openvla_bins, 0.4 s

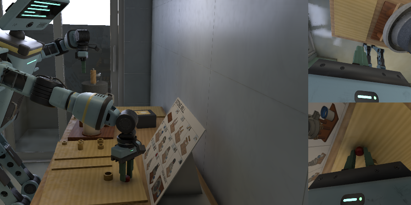R -101 266 1102, -4 97 24, -61 16 -78, 25. L -424 -190 1840, -2 97 26, 11 26 -96, 0. Base. Camera 1358, 3 -97 -24

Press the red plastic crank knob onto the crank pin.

122 100 138 128 121 126 0 128 128 128 128 128 128 0 128 128 128
